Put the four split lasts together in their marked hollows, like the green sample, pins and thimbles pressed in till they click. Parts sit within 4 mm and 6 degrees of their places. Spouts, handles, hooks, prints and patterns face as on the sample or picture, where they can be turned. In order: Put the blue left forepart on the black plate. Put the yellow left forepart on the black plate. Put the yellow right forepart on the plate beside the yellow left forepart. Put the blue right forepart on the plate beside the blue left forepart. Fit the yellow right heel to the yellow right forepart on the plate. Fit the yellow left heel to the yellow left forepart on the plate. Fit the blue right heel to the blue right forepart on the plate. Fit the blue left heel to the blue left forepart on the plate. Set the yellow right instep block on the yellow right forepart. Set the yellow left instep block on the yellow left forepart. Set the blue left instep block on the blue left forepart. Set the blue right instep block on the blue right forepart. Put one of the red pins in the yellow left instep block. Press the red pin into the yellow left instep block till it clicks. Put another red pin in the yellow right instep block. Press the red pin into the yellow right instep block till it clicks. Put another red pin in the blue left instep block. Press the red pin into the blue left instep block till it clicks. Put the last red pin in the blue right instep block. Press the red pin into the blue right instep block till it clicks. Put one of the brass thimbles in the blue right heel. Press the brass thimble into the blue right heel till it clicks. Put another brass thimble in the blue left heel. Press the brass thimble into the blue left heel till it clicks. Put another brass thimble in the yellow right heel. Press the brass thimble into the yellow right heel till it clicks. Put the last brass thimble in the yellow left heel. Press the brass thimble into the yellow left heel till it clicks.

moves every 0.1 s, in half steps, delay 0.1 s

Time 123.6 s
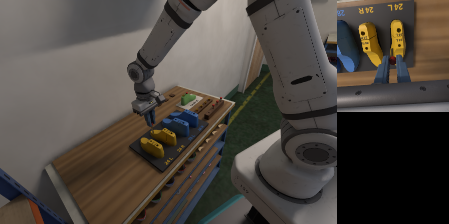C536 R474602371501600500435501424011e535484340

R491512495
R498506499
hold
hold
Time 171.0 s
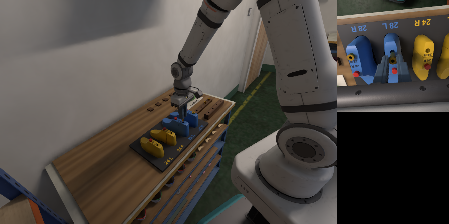C536 R510613395500600500435500424013e549482352

R500518500
R500518500
R500518500
R500518500
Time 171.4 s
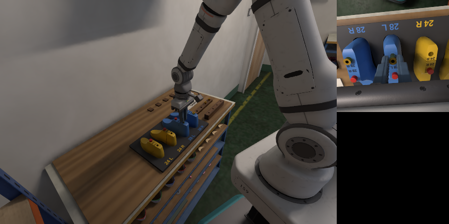C536 R510617395500600500435500424013e547484355

R500516500
R500514500
hold
hold
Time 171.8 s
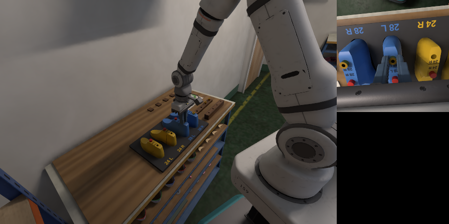C536 R510619395500600500435500424013e546485356

hold
R502502501501500498520
R500500500
hold
R500498500
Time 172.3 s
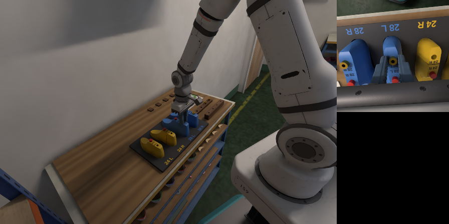C536 R510620395501600500435500424027e546485356

R500490500
R502484501
R510486509
R515492518
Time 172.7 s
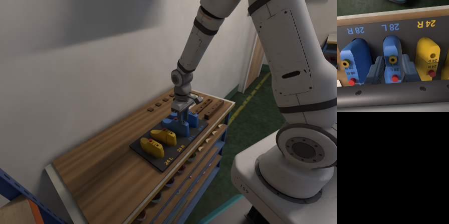C536 R511617395501600500435501424033e547484355

R517500520
R513508517
R508516509
R503518503
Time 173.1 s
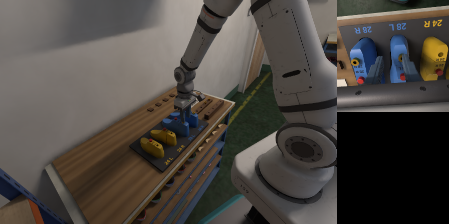C536 R514618399501600500435500424033e548485357

R502522501
R502526501
R502526501501500498500
hold
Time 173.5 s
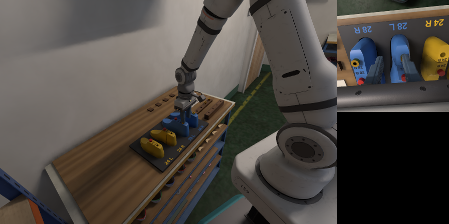C536 R514619399499600499435499424034e548485358

hold
R504512501
R505500504
R512486516
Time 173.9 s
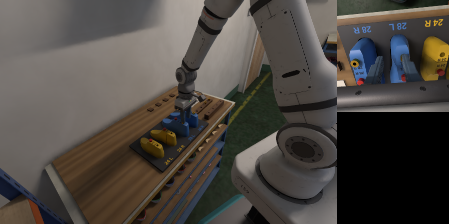C536 R514619399499600499435498424034e548485358

R522472535
R537474562
R551488588
R560500606
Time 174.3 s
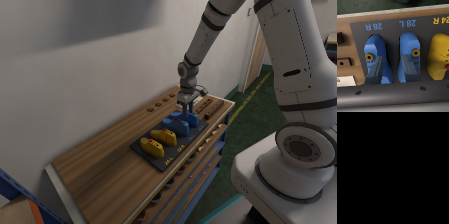C536 R520614409500600500435500424033e553485361

R563508609
R565514610
R565520611
R563526609
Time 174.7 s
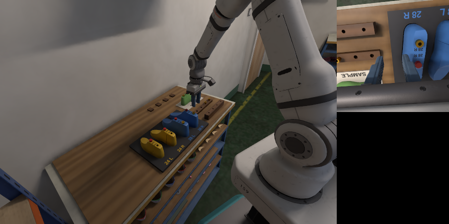C536 R533616432500600499435500424033e559493375

R562532606
R557536596
R549540583
R536542564
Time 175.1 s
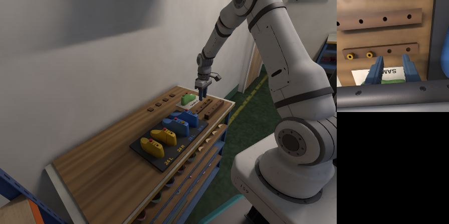C536 R546623454500600499435500424033e564504390

R526540544
R513532523
R503522509502500501500
R499512502
